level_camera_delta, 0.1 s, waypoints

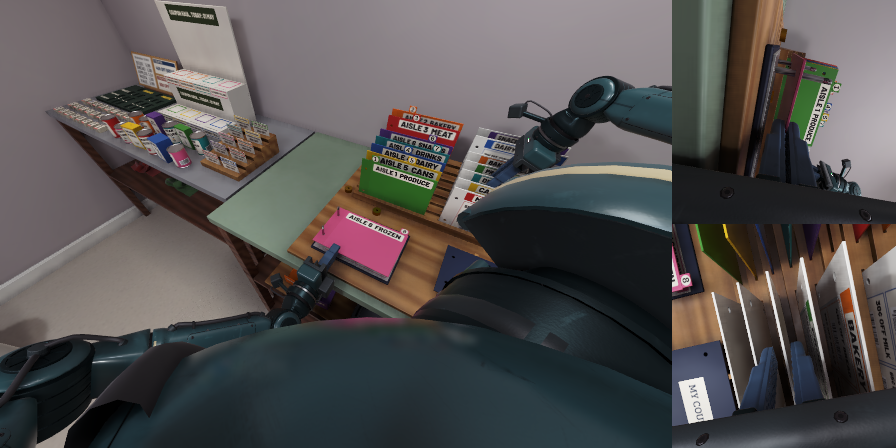R 385 349 446, -29 94 17, 50 0 86, 16. L -3 474 328, 50 0 87, 1 -100 0, 2. Base. Head -35 49. Camera 514, 0 75 66, 100 0 0

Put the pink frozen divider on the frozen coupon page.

R500500500498500500484 L500500500500501500516 B500500500
